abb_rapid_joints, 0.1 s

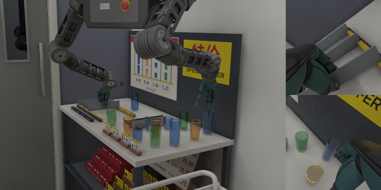R joints -58 2 17 138 32 -54 -11, 195 -283 189, -13 20 -97, 99 -2 -14, 96, tips 15 -12 123, 21 106 124, 4 106 125, -13 107 122. L joints -13 36 -23 91 -16 -69 103, 365 437 43, 3 8 -100, -43 -90 -8, 3, tips 14 -37 124, 24 -55 126, 6 -55 125, -10 -43 55. Torso joints 645. Base. Camera -1128 -829 519, 82 54 -20, 55 -83 1
T_ROB_R: MoveAbsJ [-58.3,2.3,17.0,137.8,32.4,-54.3,-10.6], vmax, fine, tool0;
T_ROB_R: g_MoveTo 96.0;
T_ROB_R: Set_thumb [15.0,-12.0,123.1];
T_ROB_R: Set_index [21.1,105.7,124.2];
T_ROB_R: Set_middle [4.0,106.3,125.3];
T_ROB_R: Set_ring [-12.5,106.7,121.6];
T_ROB_L: MoveAbsJ [-12.9,36.0,-22.7,90.9,-16.2,-69.3,103.2], vmax, fine, tool0;
T_ROB_L: g_MoveTo 2.5;
T_ROB_L: Set_thumb [13.8,-37.2,124.0];
T_ROB_L: Set_index [24.3,-54.6,125.7];
T_ROB_L: Set_middle [6.1,-54.8,125.1];
T_ROB_L: Set_ring [-9.9,-42.7,55.3];
Set_torso [644.5];
Set_base [0.0,0.0,0.0];

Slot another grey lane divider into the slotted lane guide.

T_ROB_L: g_MoveTo 16.3;
T_ROB_L: Set_thumb [14.3,-31.0,124.1];
T_ROB_L: Set_index [23.9,-62.8,125.3];
T_ROB_L: Set_middle [5.9,-62.2,125.2];
T_ROB_L: Set_ring [-9.9,-40.7,61.3];
Set_base [0.0,0.1,0.0];
